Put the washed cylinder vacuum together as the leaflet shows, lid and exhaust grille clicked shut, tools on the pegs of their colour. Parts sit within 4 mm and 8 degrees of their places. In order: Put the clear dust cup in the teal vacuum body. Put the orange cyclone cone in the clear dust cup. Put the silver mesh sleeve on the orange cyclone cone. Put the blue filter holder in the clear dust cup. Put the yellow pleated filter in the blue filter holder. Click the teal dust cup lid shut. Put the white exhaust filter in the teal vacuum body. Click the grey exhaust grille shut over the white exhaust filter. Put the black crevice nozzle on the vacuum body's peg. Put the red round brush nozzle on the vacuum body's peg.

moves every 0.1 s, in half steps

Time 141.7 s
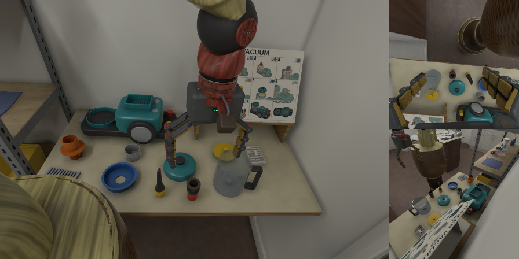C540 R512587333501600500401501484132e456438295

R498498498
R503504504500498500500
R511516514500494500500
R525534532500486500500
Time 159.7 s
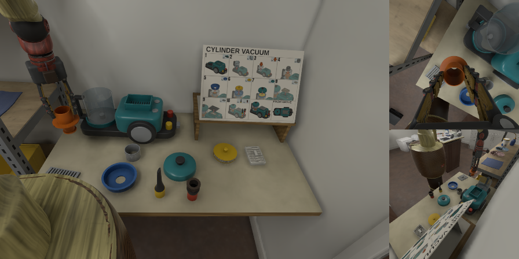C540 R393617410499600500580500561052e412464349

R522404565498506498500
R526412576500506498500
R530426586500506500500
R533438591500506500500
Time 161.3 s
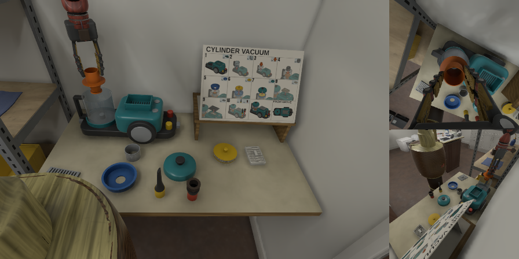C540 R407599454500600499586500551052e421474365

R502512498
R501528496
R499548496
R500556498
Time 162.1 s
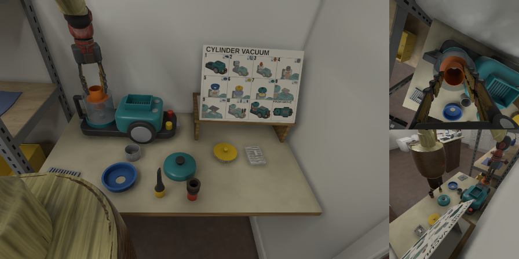C540 R407622454499600499586501550052e420485372

R503550495
R502534500
R502522500
R502520498
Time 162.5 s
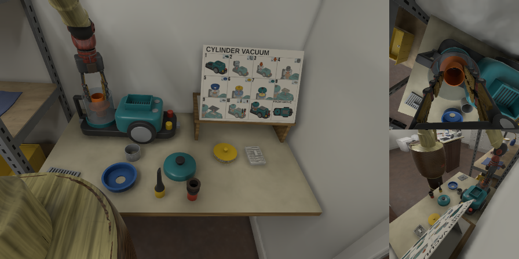C540 R407630454499600500586501550052e419491374

R502522498
R502524498
R502520498
R502510498
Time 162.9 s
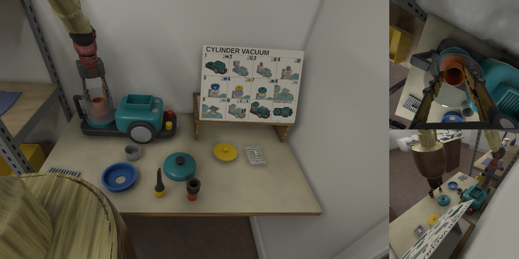C540 R407635454499600500586501550052e419494376

hold
R502498498
hold
hold
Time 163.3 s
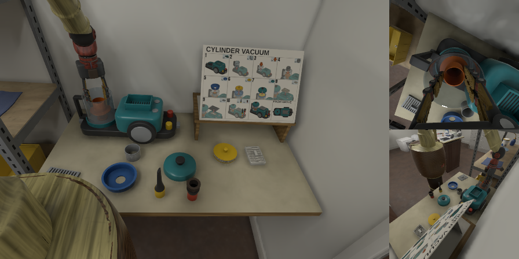C540 R407635454499600500586501550052e419495376

R502500498500500500510
R502500498500500500507
hold
hold
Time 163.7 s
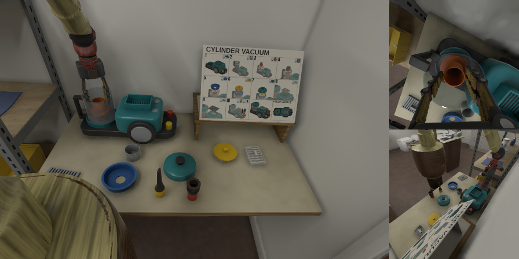C540 R407635454500600500586501550058e419495376

hold
hold
R504484497
R502466498
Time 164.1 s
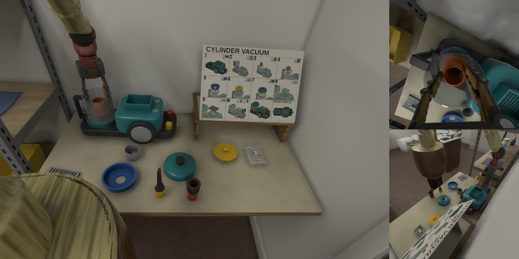C540 R407634454500600500586501550059e419495376

R502436500
R502408498
R509394492500500500503
R517400482
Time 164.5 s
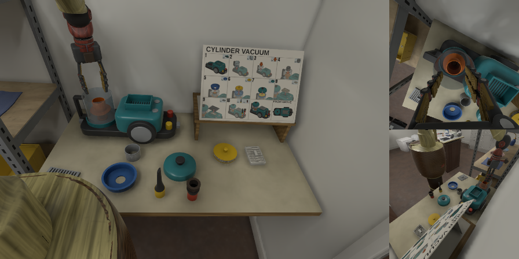C540 R407618453500600501587500550059e420483371

R537432462498502500507
R559474439498506500500
R575508421498508500508
R579520416498506500500
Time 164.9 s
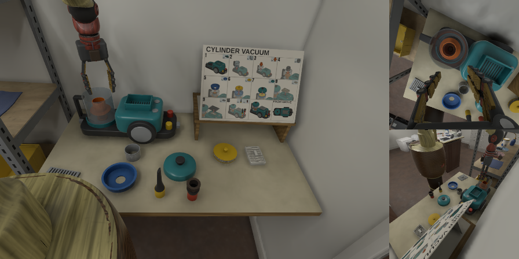C540 R418611442499600500588501547070e426473363

R579520418498506500505
R577520419498506498500
R577520417500508498506
R577520417500508498500
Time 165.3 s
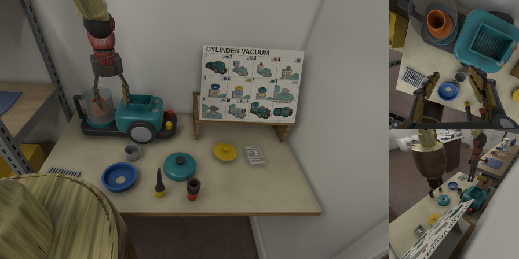C540 R435617423499600500591501542079e434467356

R575526419500506500506
R568542427498506500500
R553566442
R533588464500502498500
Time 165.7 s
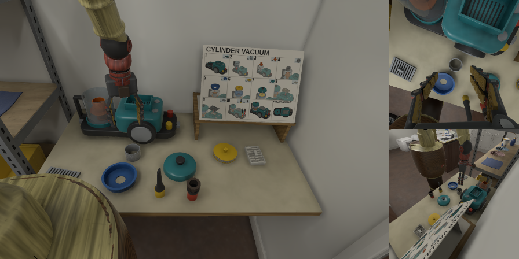C540 R448628410498600500592502539084e442468354

R515598483
R504596491
R500578498
R497556496
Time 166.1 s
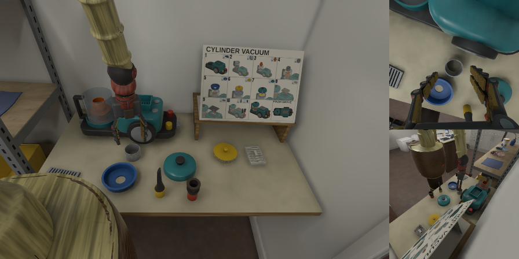C540 R449647409499600499592501539084e444482363

R498534498
R500518498
R500506498
hold
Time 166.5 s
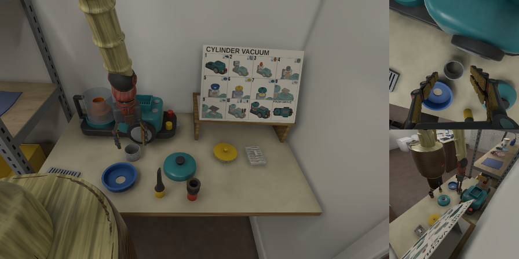C540 R449651408499600500592501539084e444486365

hold
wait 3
R498498498
hold
R498496498
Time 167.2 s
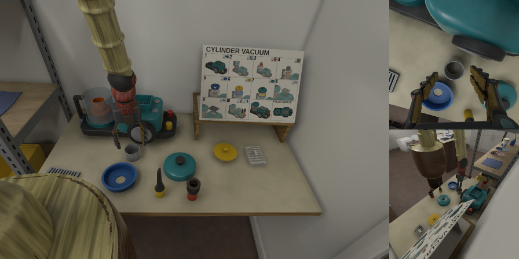C540 R449651409499600500592501539084e444486365

hold
hold
R500514498
R500532498500502500460
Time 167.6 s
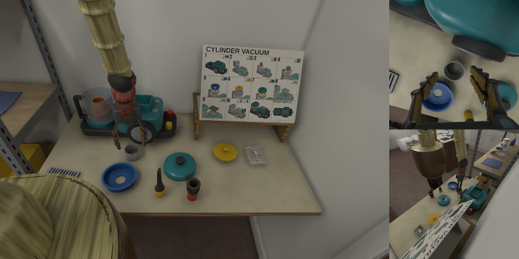C540 R449653409499600500592501539084e444487366

R499542496500502500460
R500538500500500500460
R500526498
R500514498500500500460
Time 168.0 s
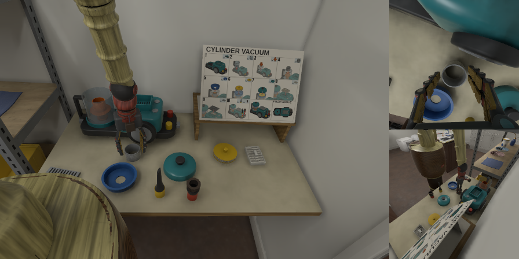C540 R449661409499600499592501539069e444494369

R500502498502500500460
R499498496502500500460
R499496496500500500490
R500498498500500500490
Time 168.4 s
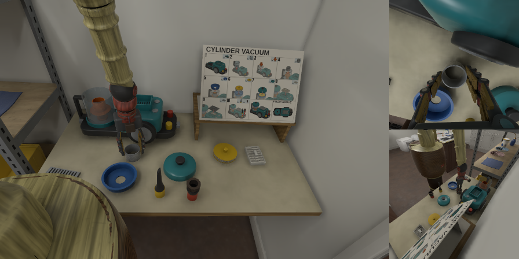C540 R449661408499600499592501539060e444495369

R500498500500500500490
hold
hold
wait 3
R499476496
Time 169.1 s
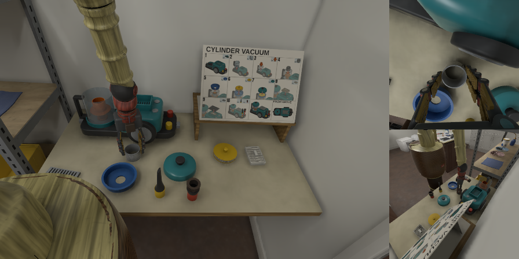C540 R449661409499600499592501539060e444495369

R500452498
R500416500
R500394498
R498380500
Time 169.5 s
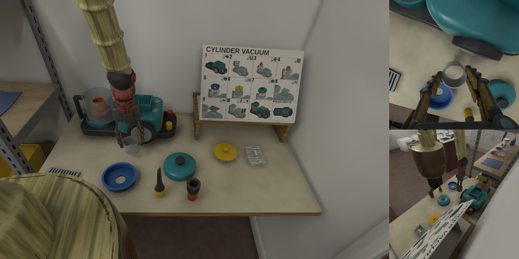C540 R449650409499600500592501539060e444483363

R493382506
R485384515498498500500
R475390526
R461398541498496500500
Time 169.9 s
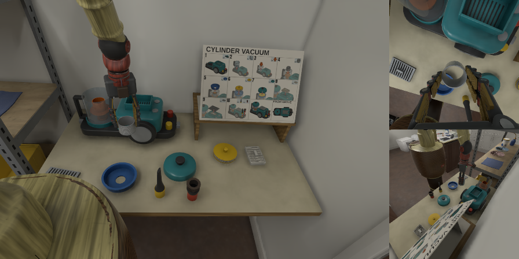C540 R446623411499600500592500539060e441467353

R448412556498494500500
R437432568500494500500
R428450576500494500500
R423468579500494502500
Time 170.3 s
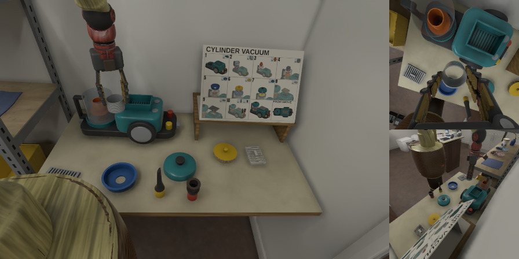C540 R434609425500600499590500543060e434463353

R421480582500492502500
R423490581500492502500
R425492581502494502500
R428498574502494502500
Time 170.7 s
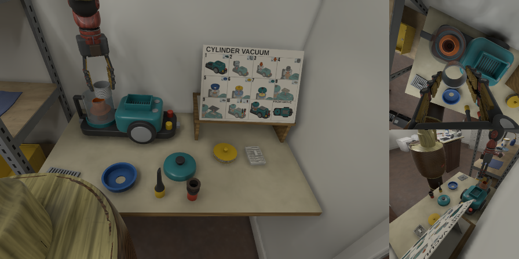C540 R418607442500600499588501547060e426471362

R436506564502494502500
R456518546502496502500
R475522528502498502500
R492520510
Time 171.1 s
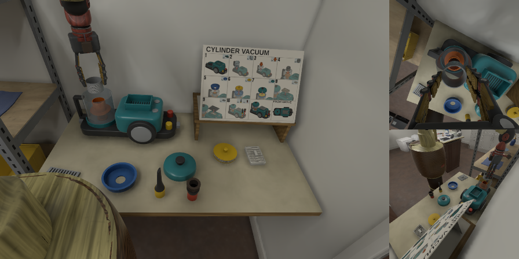C540 R407610453500600499587501550060e420479369

R498510502
hold
hold
hold
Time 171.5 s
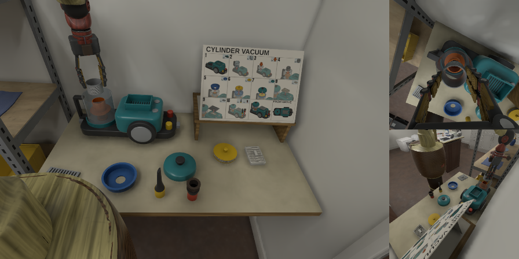C540 R407612454499600500587501550060e420480369

hold
hold
R506496499
hold
hold
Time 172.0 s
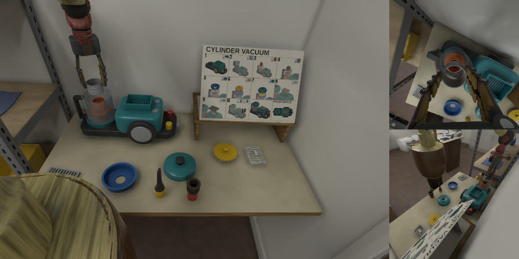C540 R407612454499600500587501550060e420481369

hold
R502512498
R501528496
R501538496
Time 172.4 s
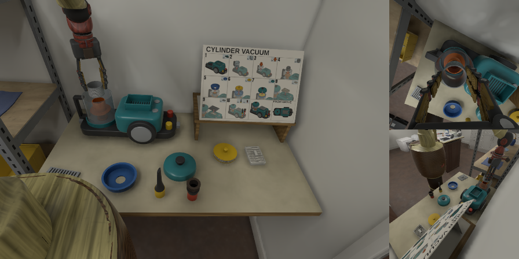C540 R407615454499600499587501550060e420482370

R500536498
R502530498
R501522496
R502518498
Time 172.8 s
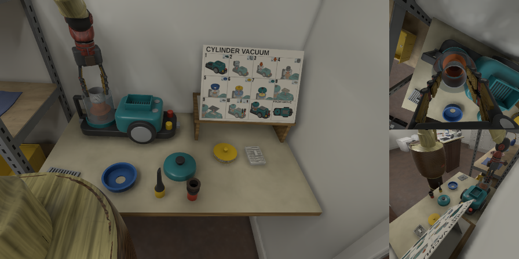C540 R407623454499600499587501550060e419486372

R502518498
R502522498
R502524500
R504526497
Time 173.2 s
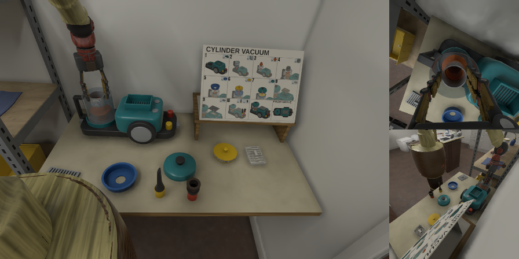C540 R407628454499600499587501550060e419490374

R504526497
R502526498
R502524498
R502516498
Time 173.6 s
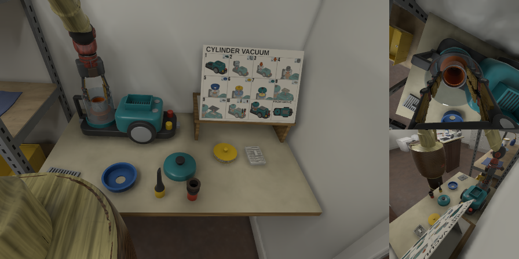C540 R407634454499600499587501550060e419494376

R502508498
hold
R502498498
hold
hold
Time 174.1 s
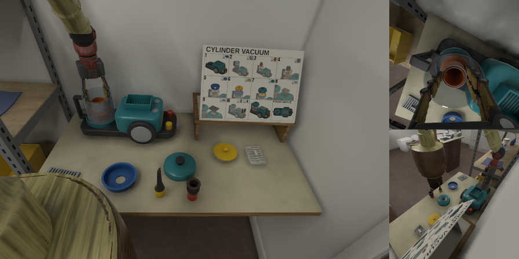C540 R407635454499600500587501550060e419495376

R502498498500500500510
R502498498500500500507
hold
hold
hold
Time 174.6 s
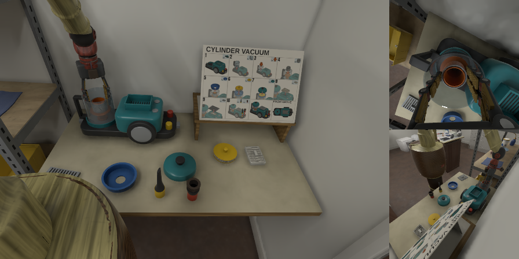C540 R407635454499600499587501550067e419495376

hold
R504486497
R504468497
R502438500
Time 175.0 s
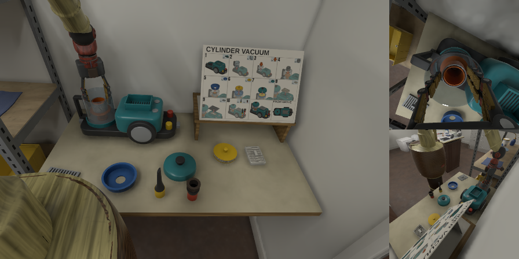C540 R407634454499600499587501550067e419493375

R502408500
R504392491500500500508
R510390480
R523420454500500500516
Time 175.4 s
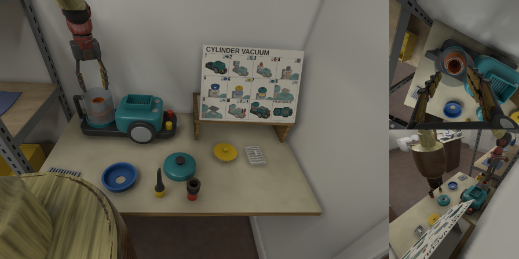C540 R408613452499600500587500550067e420480368

R538466427
R546514409498500500524
R548542408
R545556413498500498524
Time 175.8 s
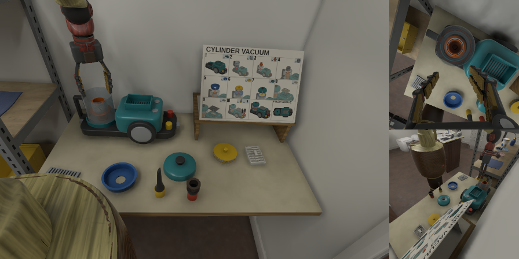C540 R416613436499600501587501550084e424470360

R543562413
R541562414498500500515
R539562414
R542562416500500500513
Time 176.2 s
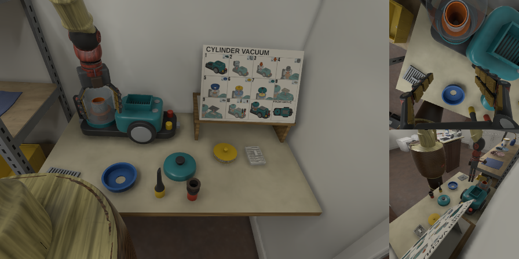C540 R424627418499600500586501550108e428471358

R542562416
R542562416500500498513
R542562416
R540562416500500500513
